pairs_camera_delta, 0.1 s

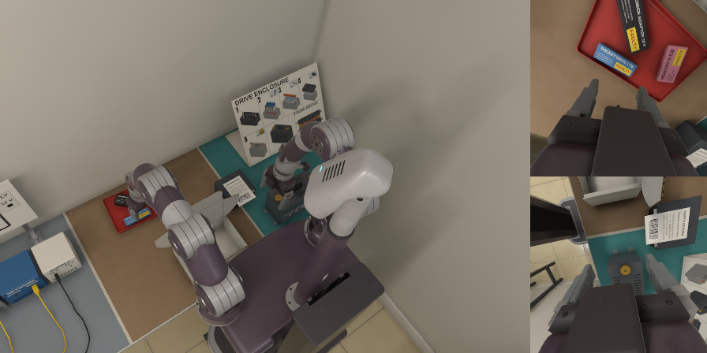R 28 63 1477, -23 60 77, -59 -71 38, 94. L -436 117 1527, -17 48 86, 59 -65 48, 70. Base. Camera 2284, 9 -53 -84

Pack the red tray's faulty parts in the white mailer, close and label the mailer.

R: position x=+0 y=+0 z=+0 | L: position x=+11 y=-39 z=+39 rotation rx=+1.1 ry=-0.6 rz=-0.7 grip=-5
